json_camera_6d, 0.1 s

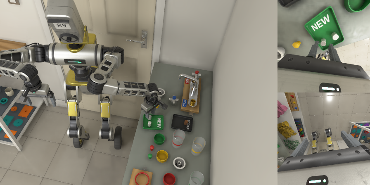R -474 54 1184, -2 66 75, -100 -4 1, 110. L 66 126 1403, -2 66 75, -74 50 -45, 34. Camera 1190, 2 -66 -75
{"right": {"position": [-0.474, 0.054, 1.184], "rotation": [-0.033, 0.750, -0.660, -0.999, -0.036, 0.009], "gripper": 0.110}, "left": {"position": [0.066, 0.126, 1.403], "rotation": [0.672, 0.564, -0.480, -0.740, 0.497, -0.453], "gripper": 0.034}}

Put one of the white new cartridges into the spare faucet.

{"right": {"position": [-0.474, 0.053, 1.184], "rotation": [-0.034, 0.750, -0.660, -0.999, -0.037, 0.010], "gripper": 0.110}, "left": {"position": [0.067, 0.136, 1.413], "rotation": [0.673, 0.562, -0.481, -0.740, 0.497, -0.454], "gripper": 0.034}}
